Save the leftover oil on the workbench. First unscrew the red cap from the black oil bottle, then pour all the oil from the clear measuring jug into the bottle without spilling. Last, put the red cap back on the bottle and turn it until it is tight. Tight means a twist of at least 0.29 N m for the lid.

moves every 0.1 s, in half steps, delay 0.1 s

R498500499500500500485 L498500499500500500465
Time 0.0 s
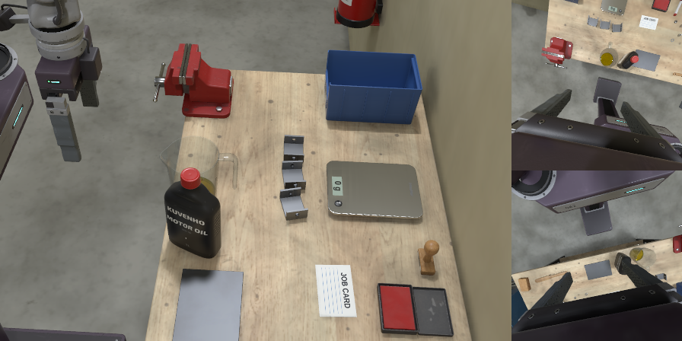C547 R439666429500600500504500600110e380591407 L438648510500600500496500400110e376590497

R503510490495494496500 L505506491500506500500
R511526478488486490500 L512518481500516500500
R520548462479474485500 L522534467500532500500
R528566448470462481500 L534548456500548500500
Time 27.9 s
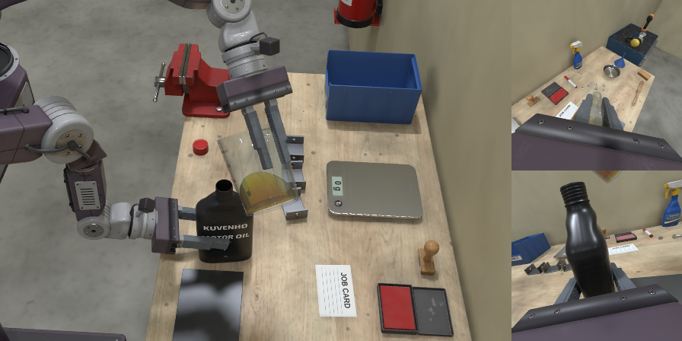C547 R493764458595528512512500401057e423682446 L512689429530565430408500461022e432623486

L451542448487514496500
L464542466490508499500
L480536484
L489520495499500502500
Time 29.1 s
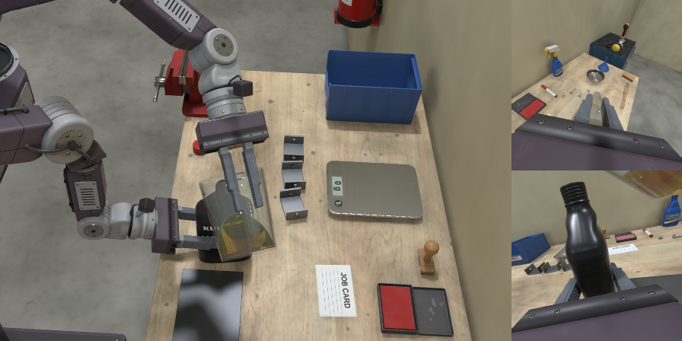C547 R493764458595528512512500401057e423682446 L504699419525557422405500470022e434626483

hold
L494492505494500498500
L495484511487500496500
L493480517483500495500
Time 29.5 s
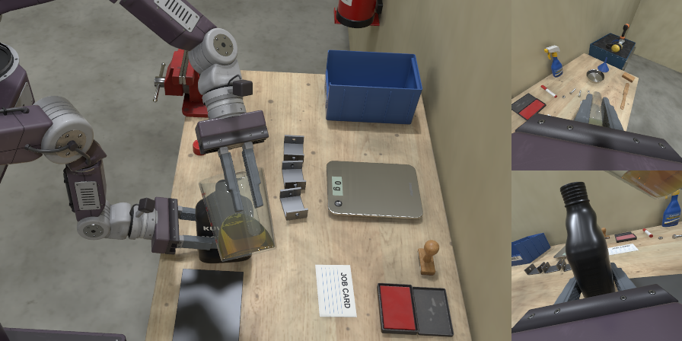C547 R493764458595528512512500401057e423682446 L504698420525554420405500470022e434626485

L493482517483500495500
L491484516485500495500
L491484516487500496500
L492486512489500497500
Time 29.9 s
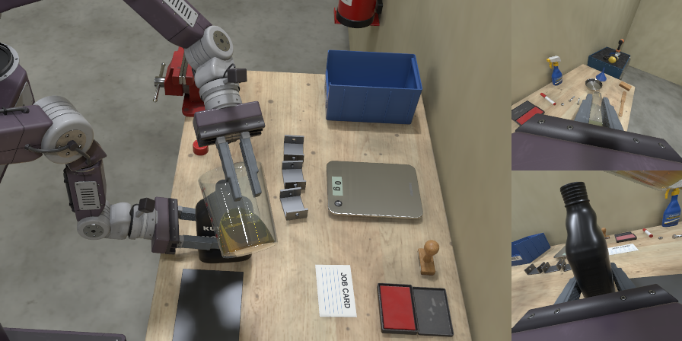C547 R493764458595528512512500401057e423682446 L503695423527543414405500470022e434625489

L493490508492502498500
L496494507494500498500
L494494505496500499500
L495494503496500499500
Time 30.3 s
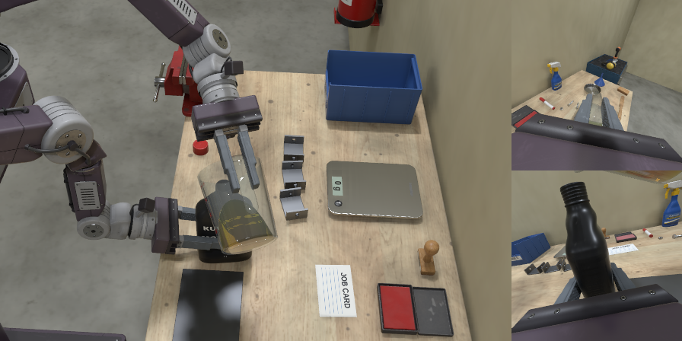C547 R493764458595528512512500401057e423682446 L502693426528537412405500470022e435626491

L496494501
L496494501496500499500
L495494503
L495494503498500499500
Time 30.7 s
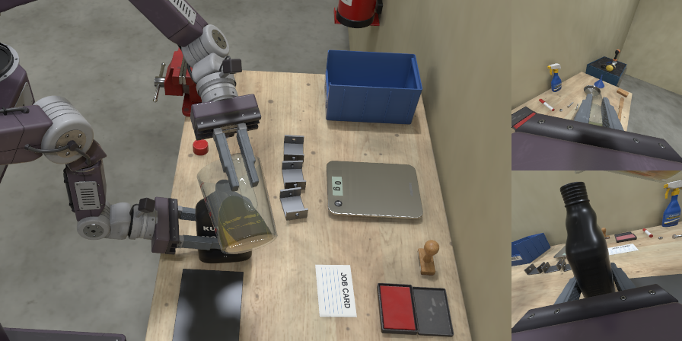C547 R493764458595528512512500401057e423682446 L502693426528535411405499470022e435626491

L495494503497500497500
L495494503
L497494503496500499500
hold
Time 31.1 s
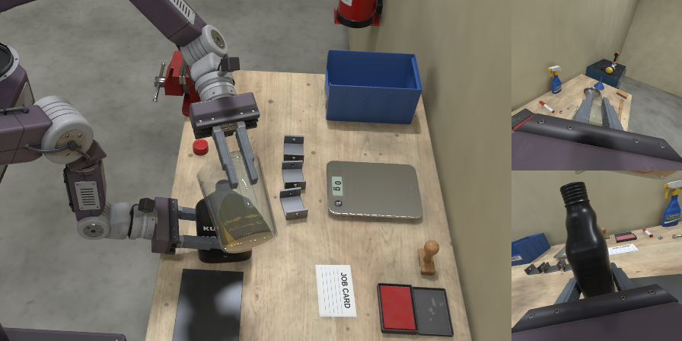C547 R493764458595528512512500401057e423682446 L501692427529533410405500470022e435626492

L495496503496500499500
L495494503
L495494503496500499500
L496492501
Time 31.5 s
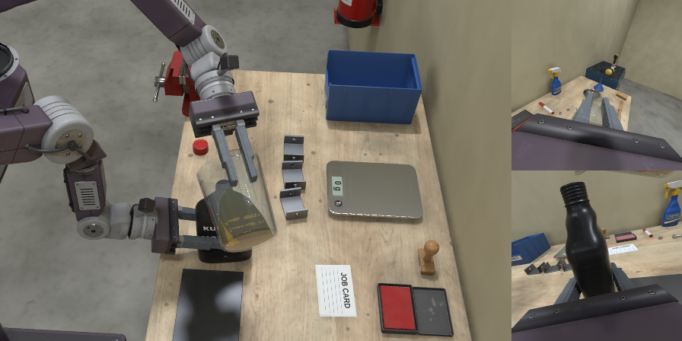C547 R493764458595528512512500401057e423682446 L501691428529531409405500470022e435626493

L495494503496500499500
L497494503
L497494503496500499500
L495494503
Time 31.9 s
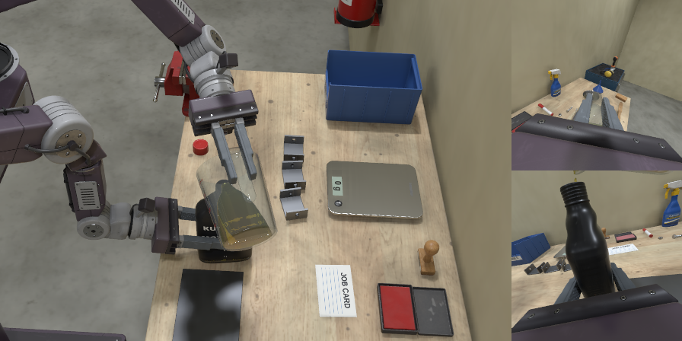C547 R493764458595528511512500401057e423682446 L501691429529528409405500470022e435627493

L495494503496500499500
L495494503
L495496503496500499500
L496496501
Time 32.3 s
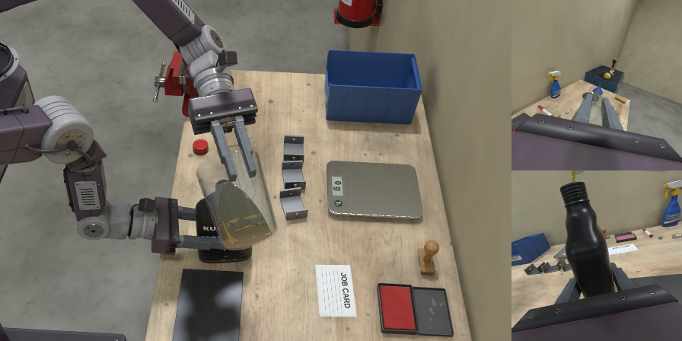C547 R493764458595528512512500401057e423682446 L501690430529526408405499470022e436627494

L496494501496500499500
L495494503
L495496503496500499500
L495494503
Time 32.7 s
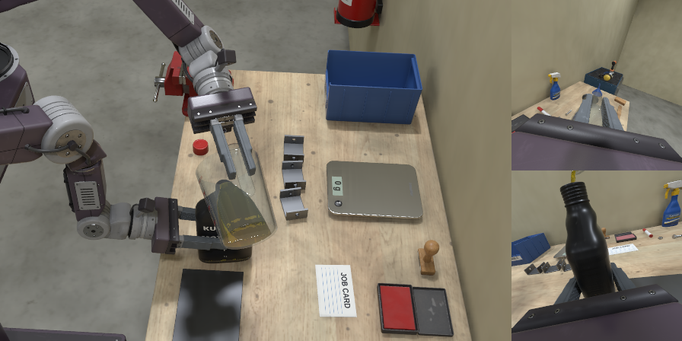C547 R493764458595528512512500401057e423682446 L500689430530523407405499469022e436628495

L497494503497500497500
L497494503
L495496503496500499500
L495496503
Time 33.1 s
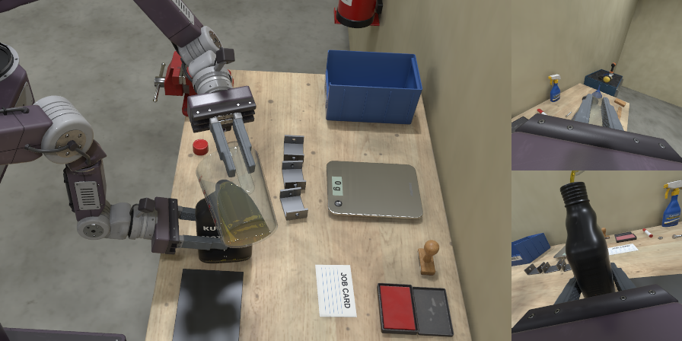C547 R493764458595528511512500401057e423682446 L500689431530521407405500470022e436628495

L495496503496500499500
L495494503
L495494503496500499500
L497494503
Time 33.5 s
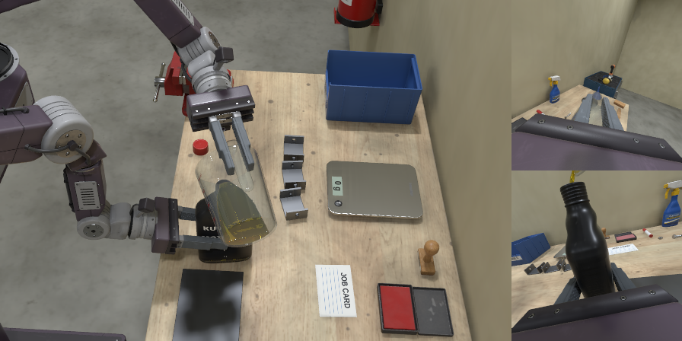C547 R493764458595528511512500401057e423682446 L500688432530519406405500469022e436628496

L497494503496500499500
L495494503
L495494503496500499500
L495494503496500499500
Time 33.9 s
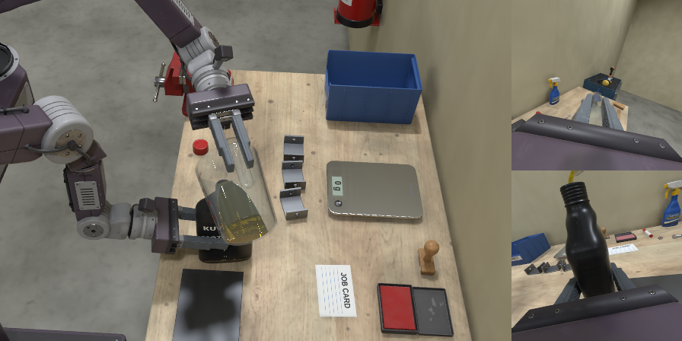C547 R493764458595528511512500401057e423682446 L500688433530516406405500469022e437629497

L495494503496500499500
L495494503497500497500
L494494505495500496500
L494496505
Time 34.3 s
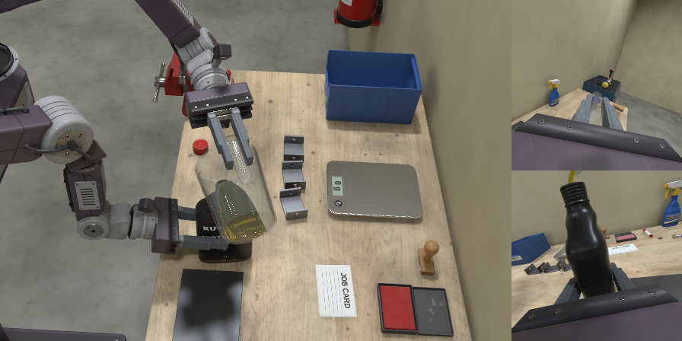C547 R493764458595528512512500401057e423682446 L499687434530513406405500469022e437630498

L494496505496502499500
L495494503494502498500
L497494503494500498500
L496494505496500499500
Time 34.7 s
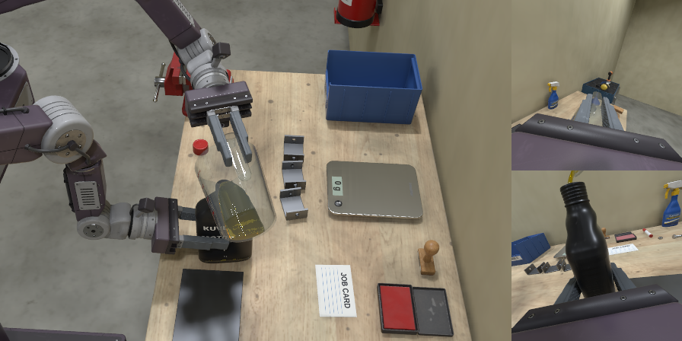C547 R493764458595528511512500401057e423682446 L499687435530509405405500470022e438631499

L494494505496500499500
L494494505494500498500
L494494507494500498500
L494494507494500498500
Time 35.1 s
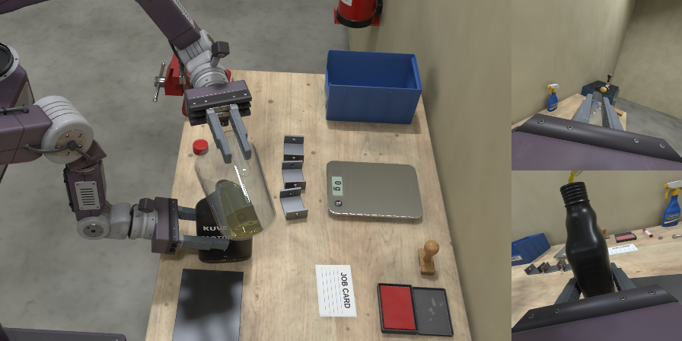C547 R493764458595528512512500401057e423682446 L499686437530506405405500470022e438632500

L494494505494500498500
L494494505494500498500
L496494507494500498500
L494494507494500498500
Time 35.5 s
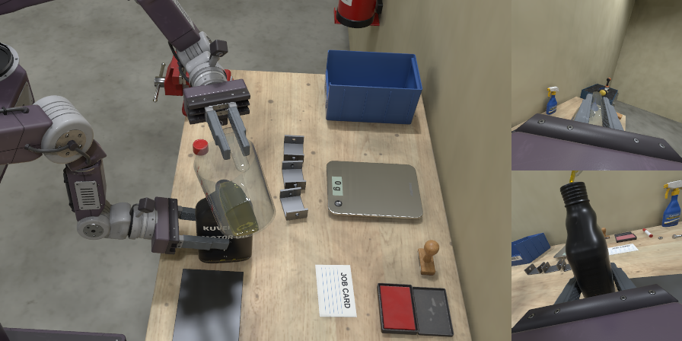C547 R492764458595528512512500401057e423682446 L498685438530502405405499470022e439633501

L494492507495500496500
L494494507495500496500
L493494508494500498500
L493494508492500498500
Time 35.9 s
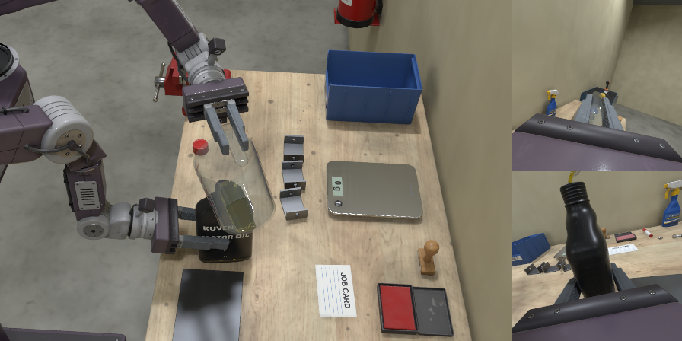C547 R492764458595528512512500401057e423682446 L497684440530497405405500470022e439634502

L493494508492500498500
L493492510490500497500
L492494512490500497500
L494494513490500497500
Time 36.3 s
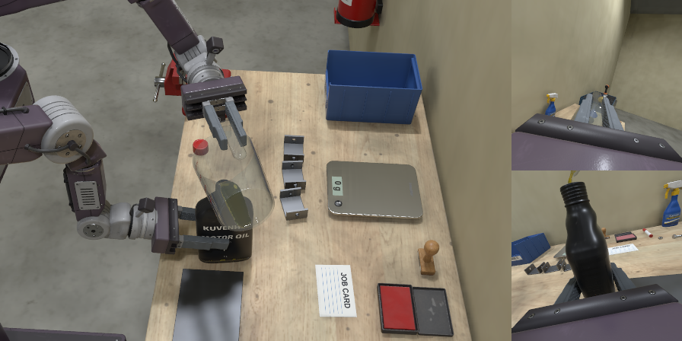C547 R492764458595528512512500401057e423682446 L496683443530491405405500470022e440637504

L493492515490500497500
L492492514489500495500
L492494514489500495500
L491494516489500497500
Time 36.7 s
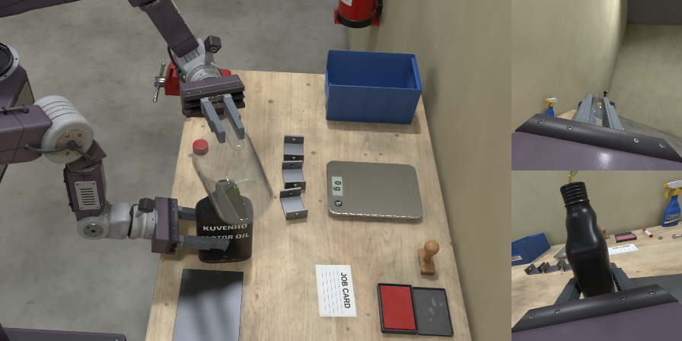C547 R492764458595528511512500401057e423682446 L495682446530483406405500470022e441640506

L491494516489500497500
L491494516487500496500
L491496516487500496500
L490494518487500496500
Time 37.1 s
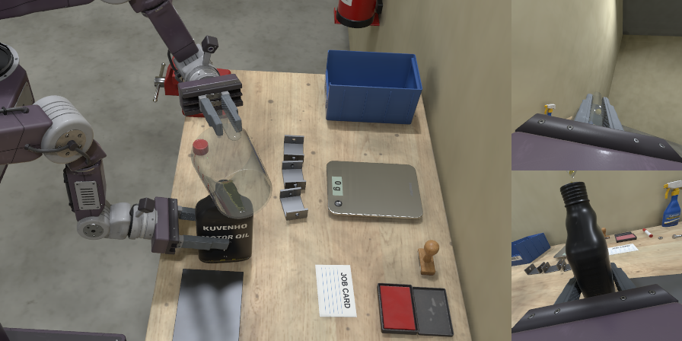C547 R492764458595528511512500401057e423682446 L494682450529474408405500470022e442645508

L490496518489500497500
L493496510492500498500
hold
hold
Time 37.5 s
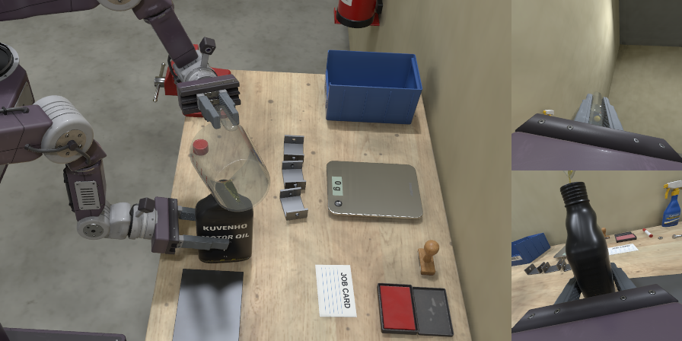C547 R492764458595528511512500401057e423682446 L493681454529468410405499470022e442648509

hold
hold
hold
hold
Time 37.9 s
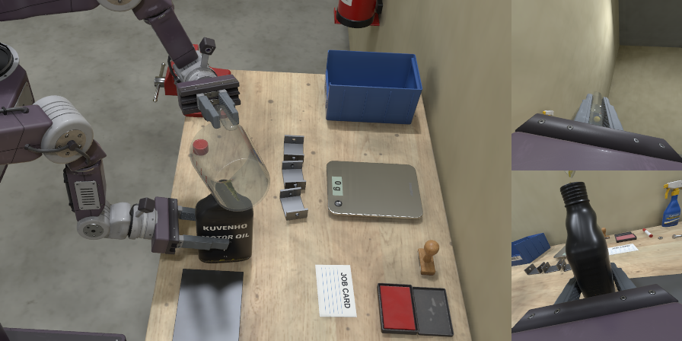C547 R492764458595528511512500401057e423682446 L493681454529468410405499470022e442648509

hold
hold
hold
hold
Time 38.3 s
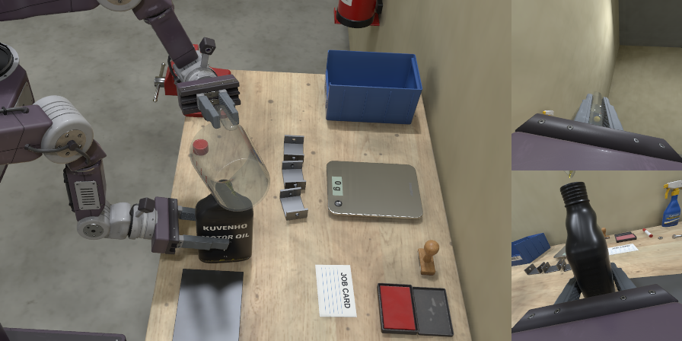C547 R492764458595528511512500401057e423682446 L493681454529468410405499470022e442648509

hold
hold
hold
hold
